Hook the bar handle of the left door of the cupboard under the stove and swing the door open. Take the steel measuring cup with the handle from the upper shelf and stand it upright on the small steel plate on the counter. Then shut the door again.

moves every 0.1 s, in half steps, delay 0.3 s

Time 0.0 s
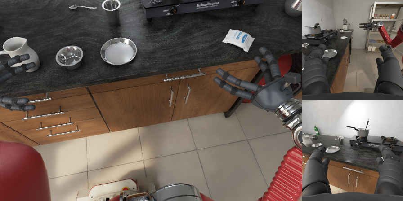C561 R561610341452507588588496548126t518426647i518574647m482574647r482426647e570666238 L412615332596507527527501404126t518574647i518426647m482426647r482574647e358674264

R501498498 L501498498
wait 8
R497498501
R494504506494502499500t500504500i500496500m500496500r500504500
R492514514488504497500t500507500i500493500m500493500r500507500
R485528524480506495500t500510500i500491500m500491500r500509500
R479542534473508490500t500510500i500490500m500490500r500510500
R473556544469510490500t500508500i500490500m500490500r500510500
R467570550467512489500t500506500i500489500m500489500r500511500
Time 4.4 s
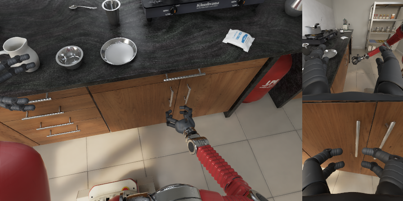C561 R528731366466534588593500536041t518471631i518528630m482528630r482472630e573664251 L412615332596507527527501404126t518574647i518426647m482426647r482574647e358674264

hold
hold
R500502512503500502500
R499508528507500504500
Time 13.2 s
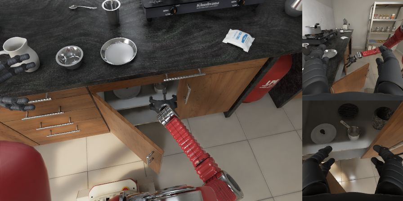C561 R512730381495568573600498509102t518441647i518559647m482559647r482442647e554676267 L412615332596507527527501404126t518574647i518426647m482426647r482574647e358674264

R500500500504498500500
R501498498
hold
hold
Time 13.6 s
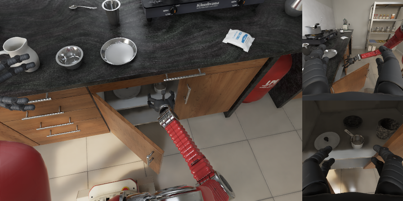C561 R510732387489558581599500514102t518441647i518559647m482559647r482442647e550679267 L412615332596507527527501404126t518574647i518426647m482426647r482574647e358674264

R501508498e481520488 L500508500e481504493
R499526497e458550477 L500524500e461516488
R499544494497500501500e442570472 L497542501e455530486
R501552498e440574475 L500550500498500499500e460538485
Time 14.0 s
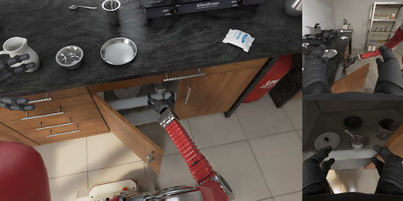C561 R510732387488557581599500514102t518441647i518559647m482559647r482442647e550679266 L412615332596507527527501404126t518574647i518426647m482426647r482574647e358674264

R501554498e442570480 L501554498e467540485
R499546497e453562485 L499546497e473540490
R500538500e461556488 L500540500e477538495
R500538500e461554490 L501538498e478536498
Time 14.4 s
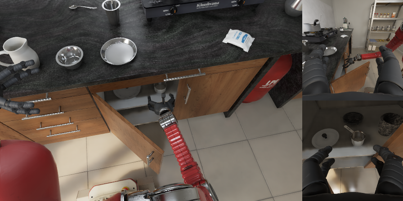C561 R510741387488558581599501514102t518441647i518559647m482559647r482442647e540691262 L412623332596507527527501404126t518574647i518426647m482426647r482574647e350679261

R500538500e459556491 L499538497e477536500
R499524502e458554493 L499526497e476532504
R499512502503500499500e456544494 L502514497502500501500e477522507
R499500502e467522496 Le483506504
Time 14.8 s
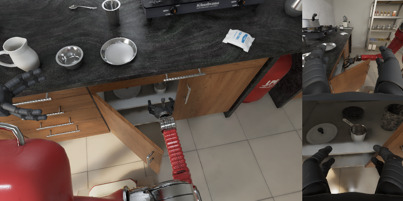C561 R510751386488558581599501514102t518441647i518559647m482559647r482442647e531703259 L412633332596507527527500404126t518574647i518426647m482426647r482574647e344687260

Re484504499 L499494497
R500496500
hold
hold
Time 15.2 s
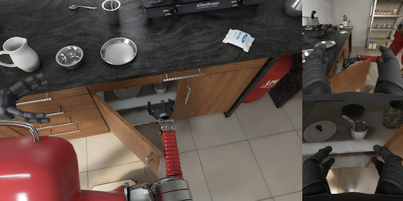C561 R510755387488557581599500514102t518441647i518559647m482559647r482442647e523712258 L412637332596507527527501404126t518574647i518426647m482426647r482574647e340691261

R502500513503498502500t500499500r500499500
R503504530508496502500t500496500i500504500m500504500r500496500
R503508549511494502500t500496500
R502512562513492501500r500497500
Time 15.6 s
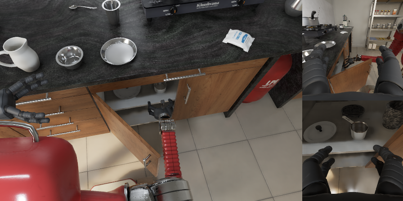C561 R510755387488557581599500514102t518441647i518559647m482559647r482442647e522712258 L412637332596507527527501404126t518574647i518426647m482426647r482574647e339691261

R500514573513494501500
R500518573511498502500
R499518567508500502500
R501518559
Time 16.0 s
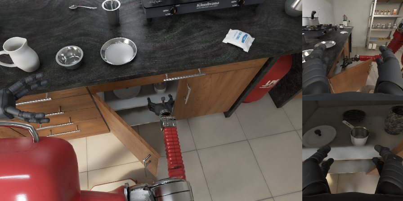C561 R510757397484551585598500518109t518437647i518563647m482563647r482438647e527710267 L412637332596507527527501404126t518574647i518426647m482426647r482574647e339691261

R505518553503502499500 L501498498
R507516546
R510514541
R513512541
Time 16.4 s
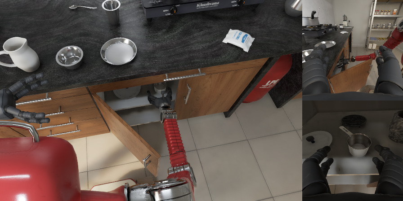C561 R509761411483545587598500519110t518437647i518563647m482563647r482438647e529706283 L412637332596507527527501404126t518574647i518426647m482426647r482574647e339691261

R510512534497500501500
R510508530
R508502517
hold
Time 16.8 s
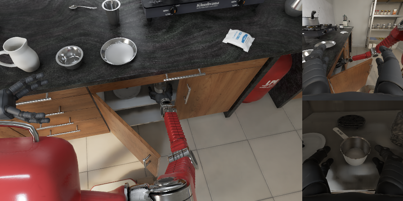C561 R511765421484545588598500519110t518437647i518563647m482563647r482438647e530700297 L412637332596507527527501404126t518574647i518426647m482426647r482574647e339691261

R499498497500500500500
hold
Rt500504500i500499500r500501500
Rt500507500i500495500m500496500r500504500
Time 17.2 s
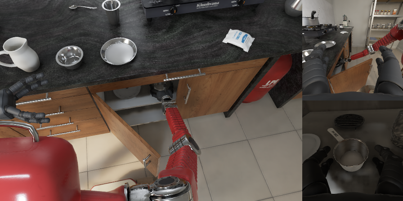C561 R513766425484546587598500518110t518437647i518563647m482563647r482438647e531694305 L412637332596507527527501404126t518574647i518426647m482426647r482574647e340691261

Rt500510500i500492500m500493500r500508500
Rt500509500i500490500m500490500r500510500
R500496500t500507500i500489500m500489500r500511500
Rt500504500i500489500m500489500r500511500
